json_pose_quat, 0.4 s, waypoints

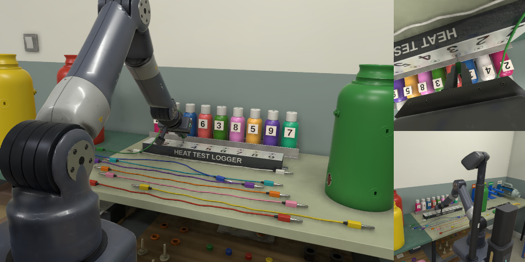R 721 30 82, 83 4 -56, -4 100 1, 12. Base. Camera -302 -375 375, 92 31 -25, 33 -94 2
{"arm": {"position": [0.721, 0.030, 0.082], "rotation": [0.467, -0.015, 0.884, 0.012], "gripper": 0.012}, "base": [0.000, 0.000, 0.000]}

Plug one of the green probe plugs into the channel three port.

{"arm": {"position": [0.720, 0.030, 0.062], "rotation": [0.461, -0.016, 0.887, 0.010], "gripper": 0.000}, "base": [0.000, 0.000, 0.001]}
